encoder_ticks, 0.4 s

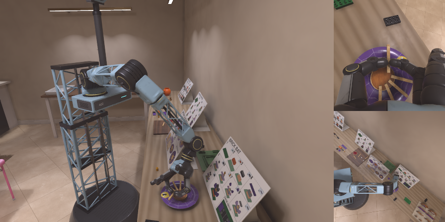R joints 20 77 31 83 99 -67 54, 749 -155 55, -12 -57 -81, -99 3 12, 2, tips 0 -16 158, 30 113 167, 0 10 159, -30 110 168. Torso joints 720. Base. Camera 1153 -839 792, -50 80 -34, 85 53 -2
2278,2923,2398,2997,3174,1281,2660,2,0,-16,158,30,113,167,0,10,159,-30,110,168,720,0,0,2048

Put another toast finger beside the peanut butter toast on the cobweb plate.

2271,2943,2388,2988,3157,1295,2669,0,0,-14,157,30,117,164,0,8,159,-30,110,168,720,0,0,2048
